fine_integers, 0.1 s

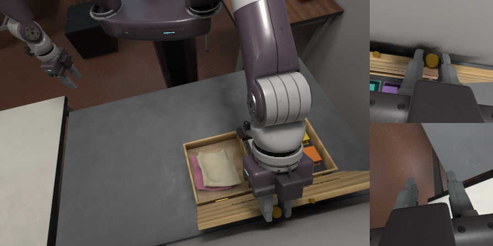R 312 -308 952, 0 0 -100, 100 6 0, 44. L 699 378 1076, 54 20 -82, 33 -94 0, 25. Base. Camera 732 252 1475, -45 -15 -88, -13 99 -10
31157,-30757,95166,-21581,-22819,-2,4440,69908,37754,107616,-28548,-4892,-9065,2506,0,0,0

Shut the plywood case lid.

31186,-30748,95166,-21574,-22815,-12,4440,69901,37741,107505,-28549,-4882,-9024,1423,6,11,-4
